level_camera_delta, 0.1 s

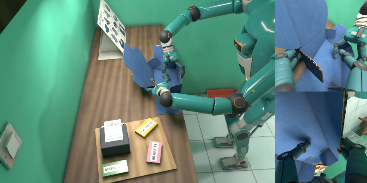R 164 875 1055, 21 84 -51, 89 -37 -26, 59, tips 0 -37 144, 12 39 146, -12 40 147. L 50 839 974, -17 34 92, 84 -45 32, 95, tips 0 57 146, 12 -56 147, -12 -55 147. Base. Camera 907, -4 68 73, 100 6 0

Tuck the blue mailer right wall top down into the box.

R498512503501501497526t500473499i500500500m500498500 L522505497503507512501t500500500i500500500m500500500 B500500500
